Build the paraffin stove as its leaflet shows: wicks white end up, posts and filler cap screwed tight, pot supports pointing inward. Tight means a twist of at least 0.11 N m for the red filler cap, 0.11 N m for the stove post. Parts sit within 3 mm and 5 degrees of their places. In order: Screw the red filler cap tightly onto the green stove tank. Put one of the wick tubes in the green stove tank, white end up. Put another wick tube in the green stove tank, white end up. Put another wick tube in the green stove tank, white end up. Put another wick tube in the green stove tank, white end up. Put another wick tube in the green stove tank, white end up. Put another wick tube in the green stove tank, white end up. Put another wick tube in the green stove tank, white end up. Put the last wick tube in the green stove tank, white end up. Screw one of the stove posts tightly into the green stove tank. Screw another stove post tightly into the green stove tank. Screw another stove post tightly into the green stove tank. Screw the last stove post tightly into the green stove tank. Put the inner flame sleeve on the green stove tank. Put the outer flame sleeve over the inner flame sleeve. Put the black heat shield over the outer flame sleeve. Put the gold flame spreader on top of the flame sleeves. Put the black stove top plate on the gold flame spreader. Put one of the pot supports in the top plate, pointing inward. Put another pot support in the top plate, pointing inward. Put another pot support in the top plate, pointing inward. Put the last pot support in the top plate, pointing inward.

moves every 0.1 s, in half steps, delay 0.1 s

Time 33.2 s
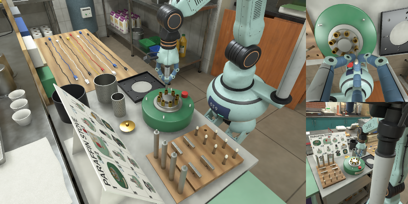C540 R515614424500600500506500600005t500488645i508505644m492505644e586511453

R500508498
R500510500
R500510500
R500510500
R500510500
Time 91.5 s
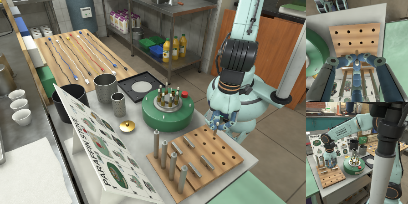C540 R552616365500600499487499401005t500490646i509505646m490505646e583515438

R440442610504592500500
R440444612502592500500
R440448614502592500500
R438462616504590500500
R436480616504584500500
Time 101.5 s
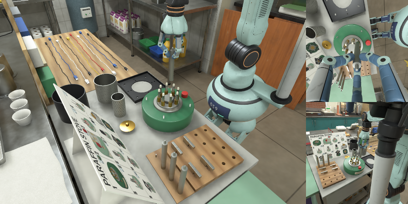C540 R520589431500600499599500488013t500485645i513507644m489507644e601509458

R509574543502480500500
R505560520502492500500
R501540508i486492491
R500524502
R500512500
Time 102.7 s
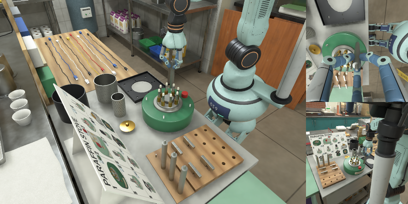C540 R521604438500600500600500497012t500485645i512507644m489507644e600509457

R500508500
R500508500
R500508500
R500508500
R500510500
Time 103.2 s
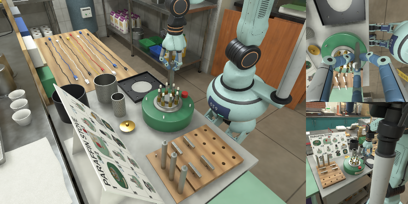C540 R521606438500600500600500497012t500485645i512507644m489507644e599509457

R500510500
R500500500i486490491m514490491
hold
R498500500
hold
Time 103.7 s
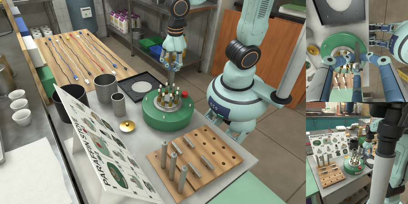C540 R522607437500600500600500497012t500486645i513508644m488507644e599509457

hold
hold
R498500500500548500500
R498500500500598500500
R498500500500618500500
R500500500500620500500
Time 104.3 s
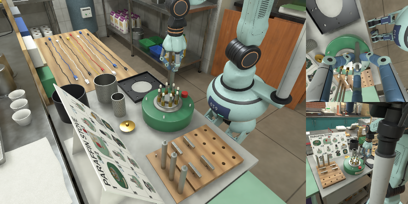C540 R521607437500600500593500463012t500486645i513508644m489507644e598509457

R500500500502622500500
R500500500502622500500
R500500500500620500500
R500500500500618500500
R500500500500620500500
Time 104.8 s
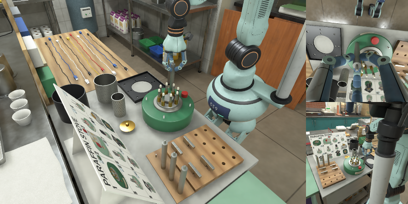C540 R521607437500600500507500400012t500485645i513507644m489507644e599509457

R502500500500620500500i485492492m514492492
R502500500500618500500
R502500500500620500500
R502500500500620500500
R502500500500618500500
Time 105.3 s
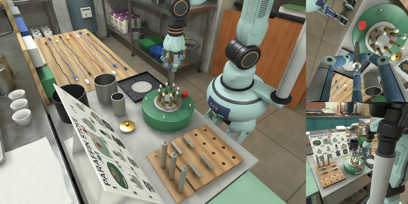C540 R522607438500600500408500461013t500486645i512508644m488507644e599509457

R502500500500618500500
R502500498500620500500
R502500498500620500500
R502500498500620500500
R500500498500620500500
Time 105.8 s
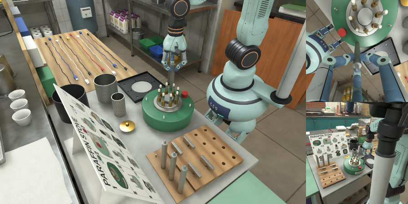C540 R522607438500600500417500556013t500486645i512508644m488507644e599509457

R500500498500620500500
R500500498500620500500
R500500498502620500500
R500500498502622500500
R500500498500622500500
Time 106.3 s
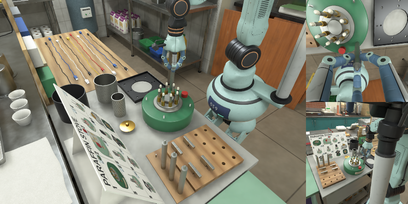C540 R522607438500600500526500597013t500486645i513508645m489507644e599509457

R500500498500618500500
R500500498500612500500
R500500498500572500500
R500500500500524500500
hold
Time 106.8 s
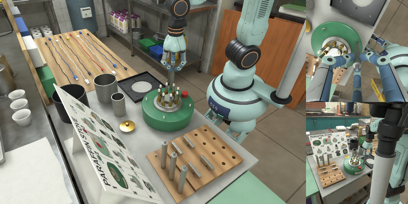C540 R522607437500600500590500544012t500486645i513507645m489507644e599509457

hold
R500500498500500500500t500505498i492496496m507495496
R500500498500492500500t500499500i499500500m501500500
R500500500500450500500t500498500i502501500m498501500
R498502502500406500500t500498500i502501500m498501500
R498502502500386500500
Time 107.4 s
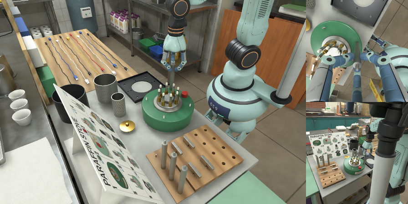C540 R522607437500600500583500556016t500484645i514509645m488508645e599509457

R500500500500382500500
R500500500498380500500
R500500500498380500500
R500500500500380500500
R500500500500380500500
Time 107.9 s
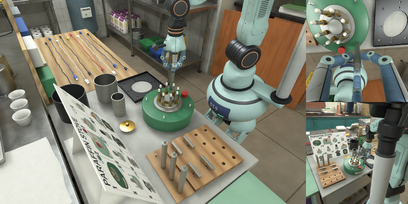C540 R522607437500600500488500599018t500483645i515509645m486509645e598509457

R500500500498382500500
R500500500498382500500
R500500500500382500500
R500500500500382500500
R500500500500382500500
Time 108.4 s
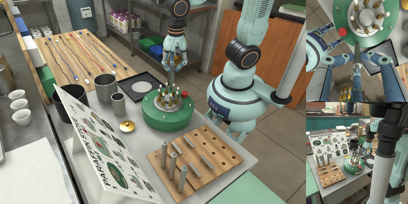C540 R522607438500600500405500532018t500483645i515509645m486509645e599509457

R500500500500382500500m501501499
R500500500500382500500
R498500500498380500500
R500500500500380498500
R500500500500380500500
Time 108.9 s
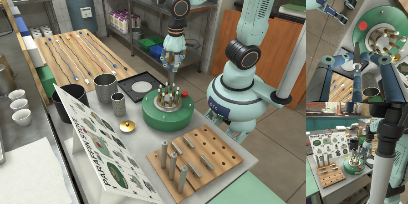C540 R522607438500600500430500429019t500483645i515509645m486509644e599509457

R500500498500380500500t500499500m499500501
R500500500500382500500
R500500500500380500500t500499500i501501500m498500501
R500500500498386500500t500502502i499499502m500498502
R500500500500430500500
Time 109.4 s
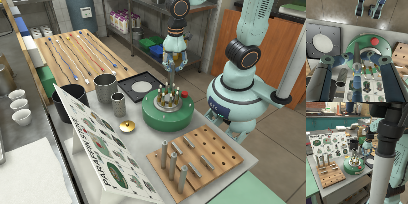C540 R522607437500600500533500406020t500482645i516509645m485510645e599509457

R500500500500476500500t500503501i498499501m502498501
Rt500506500i495498500m504498500
Rt500501500i495497500m505498500
Rt500502499i499499500m501500500
Rt500506497i494496497m506496497
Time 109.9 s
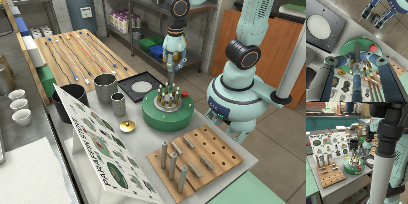C540 R522607438500600500561500420015t500484648i513508648m487508648e599509457

Rt500511495i489494493m511494493
R500500500500508500500t500513493i486492491m514492491
R500500500500550500500
R500500500502594500500t500512494
R500500500502616500500
R500500500500620500500
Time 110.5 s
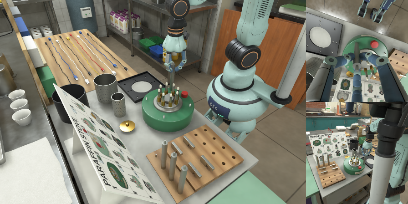C540 R522607438500600500529500404013t500486646i513507646m488507646e598509457

R500500500500620500500
R500500500500620500500
R500500498500620500500m512491493
R502500500500622500500
R500500500500620500500
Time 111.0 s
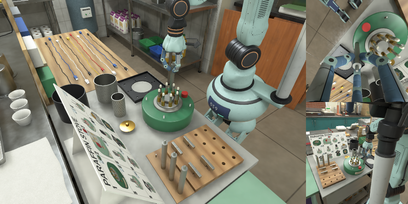C540 R522608438500600500426500432013t500486647i513507646m488507646e598509457

R500500498500620500500
R500500498500620500500
R500500500500620500500
R500500500500620500500
R500500498500622500500
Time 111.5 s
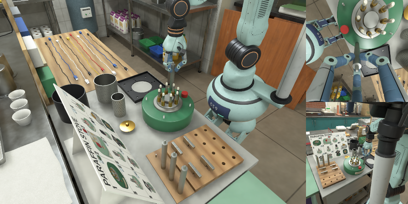C540 R522608438500600500407500537013t500486647i512507646m488507646e599509457

R500500498500620500500
R500500500500618500500
R500500500502620500500
R500500498502620500500
R500500498500620500500
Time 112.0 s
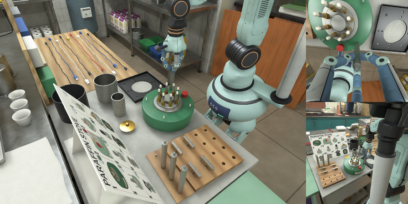C540 R522608438500600500493500600013t500486646i513507646m488507646e599509457

R500500500500620500500t500511495m512490492
R500502500500622500500
R500502500500612500500
R500500500500570500500
hold
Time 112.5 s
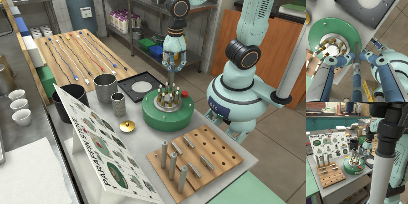C540 R522608438500600500586500551013t500486647i513507646m488507646e599509457

hold
R500500500500500500500
hold
Rt500509496i490495494m509492494
Rt500503499i496498499m503497499
R500498500500492500500t500499500i501500500m499501500
R500498500500450500500t500497500i503501500m497502500
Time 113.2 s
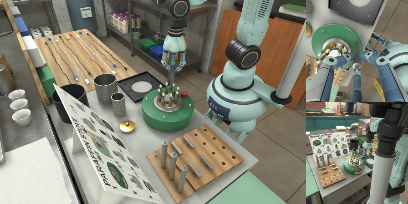C540 R522608438500600500591500542014t500485647i513508647m487507647e599509457

R500500500500406500500t500496499i504502499m497502499
R500500500500384500500
R500500500500380500500i501501500m498501500
R500500500500382500500t500499500
R500500500498382500500i500501501
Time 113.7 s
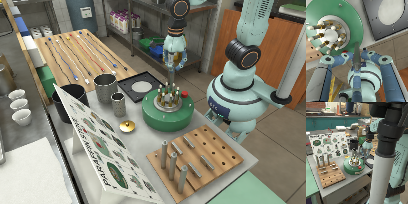C540 R522607438500600500522500597022t500481646i517509646m484509646e599509457

R500500500498380500500
R500500502500380500500
R500500500500378500500
R500500500500382500500
R500500500500382500500
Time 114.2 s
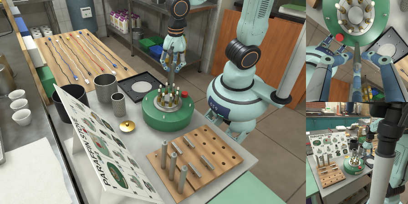C540 R522607438500600500422500562023t500480646i517510647m484510646e599509457

R500500500498380500500
R500500500498380500500
R500500500500380500500
R500500500500380500500
R500500500500380500500
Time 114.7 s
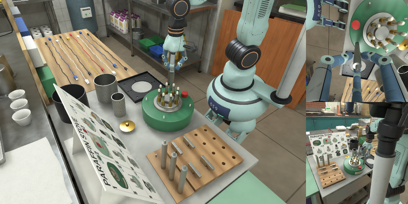C540 R522607438500600500415500447023t500480646i517510647m484510646e599509457

R500500500500378500500
R500500500500380500500
R500500500500380500500
R500500500500382500500
R500500500500380500500
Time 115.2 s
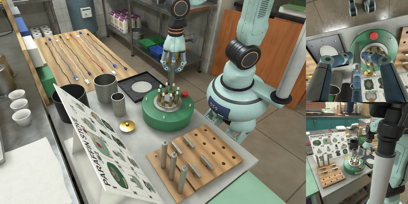C540 R522607438500600500500500400023t500480646i517510647m484510646e599509457

R500500500500388500500t500504501i495497500m503498501
R500500500500430500500
Rt500505500i495497500m504498500
Rt500506500i495497500m505497500
R500500500500500500500t500503498i497498498m503498498
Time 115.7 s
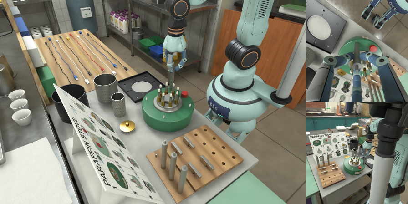C540 R522607438500600500561500420016t500484647i513508647m486508647e599509457

Rt500506496i492495495m508495495
Rt500510494i487492492m513492492
Rt500512494i486491491m515492491
R500500500500508500500t500511495m514492492
R500500500500550500500i487492492
R500498500500596500500
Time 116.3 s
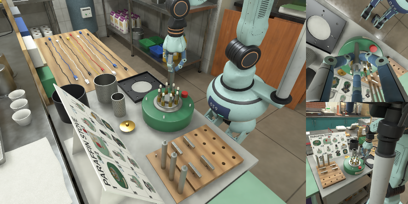C540 R522608438500600500559500419013t500485646i512507646m487507646e598509457

R500500500500616500500
R500500500500618500500
R500500500502622500500
R500500500502620500500
R500500500500618500500
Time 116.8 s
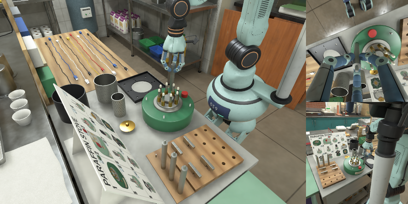C540 R522608438500600500453500412013t500486646i512507646m487508646e598509457

R500500502500622500500
R500500502500620500500
R500500500500620500500
R500500500500620500500
R500500500500622500500
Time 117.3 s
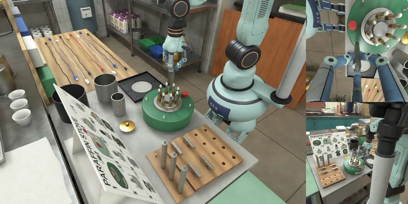C540 R522608438500600500400500493013t500486646i512507646m488508646e598509457

R500500500500618500500
R500500500500620500500
R500500500502622500500
R502500500502622500500i486493492m512491493
R502500500500620500500
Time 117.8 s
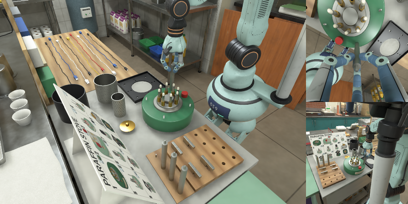C540 R522608438500600500461500592013t500486646i512507646m488508646e598509457

R500500500500618500500
R500500500500618500500
R502500500500622500500
R502500500502622500500
R500502500502612500500
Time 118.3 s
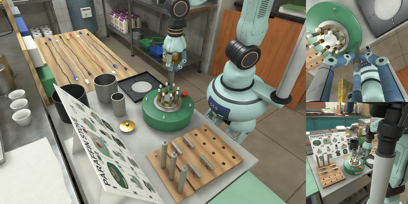C540 R522608438500600500557500582013t500486646i512507646m487507646e599509457

R500502500500570500500
R500500500500528500500
hold
hold
Rt500508496i489494494m510493494
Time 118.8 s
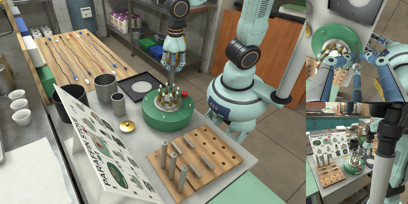C540 R522608438500600500591500541013t500486646i512507646m487507646e598509457

R500498500500490500500t500503499i496498498m503498498
R500498500500450500500t500499500i501501500m499501500
R500500500498406500500t500497500i503501500m498502500
R502500500498386500500t500496500i504501500m497502500
R500500500500380500500
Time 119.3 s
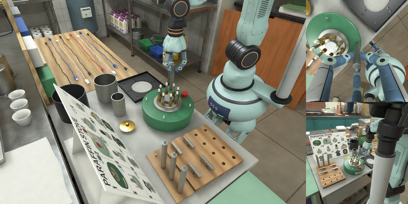C540 R522608438500600500563500578018t500483647i514509647m485509647e598509457

R500500500500378500500i502501500
R500500500500382500500i502501500
R500500500500378500500
R500500500498378500500
R500500500498380500500t500499500
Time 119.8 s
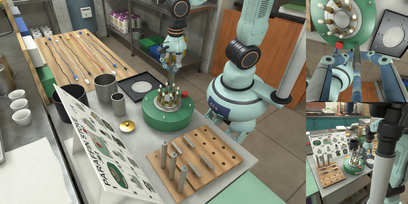C540 R522608438500600500456500590023t500481647i517510647m483510647e599509457

R500500500500380500500
R500500500500382500500
R500500500500382500500
R500500500500382500500
R500500500500382500500
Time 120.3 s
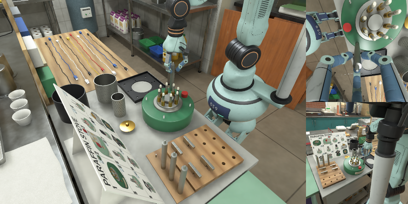C540 R522608438500600500400500500024t500480647i517510647m483510647e599509457

R500500500500380500500
R500500500500378500500
R500500500500378498500
R500500500500380498500
R500500500500382500500
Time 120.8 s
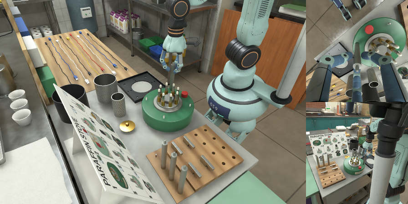C540 R522608438500600500457500409024t500480647i517510647m483510647e599509457

R500500500498382500500
R500500500498382500500
R498500500500388500500t500505500i496498500m505498500
R500500500500430500500
R500500500500472500500t500505500i496497500m505497500
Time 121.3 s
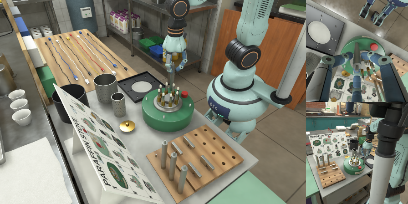C540 R522608438500600500557500418020t500482647i516509647m485509647e598509457

Rt500505500i496497500m505497500
Rt500500499i495497500m500500499
Rt500504497i495497497m506496496
Rt500508496i491495494m511494494
R500500500i491495494m512493494
R500500500500508500500
R500500500500550500500
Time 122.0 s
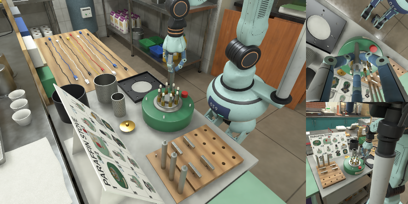C540 R522608438500600500560500420013t500486646i513507646m487507647e598509457

R500500500500594500500
R500500500500616500500t500508496i490495494
R500500500502622500500t500509496i488495494m512492494
R500500500502622500500t500510495i487494492m513491492
R500500500500620500500i486493492m514491492
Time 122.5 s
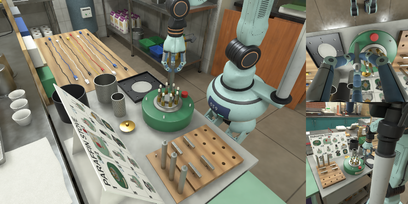C540 R522608438500600500473500404013t500486646i513507646m488508647e598509457

R500500500500620500500t500510495
R500500500500620500500i486494493
R500500500500620500500
R500500502500620500500
R500500502500622500500
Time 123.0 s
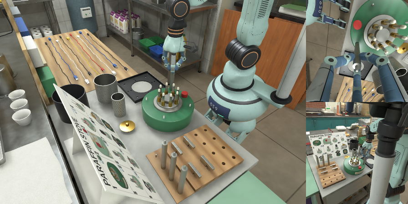C540 R522608438500600500404500471013t500486646i513507646m488508647e598509457

R500500500500622500500
R500500500500620500500
R500500500500618500500i486494492m513490492
R500500500502620500500
R500500502502618500500
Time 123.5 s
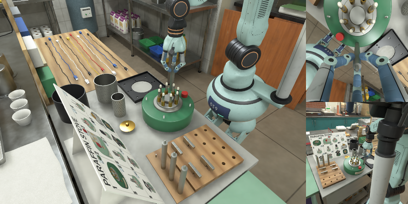C540 R522608438500600500433500574013t500486646i513507646m488508647e598509457

R500500502500620500500
R500500500500620500500
R500500500500620500500
R500500500502620500500
R502500500502620500500
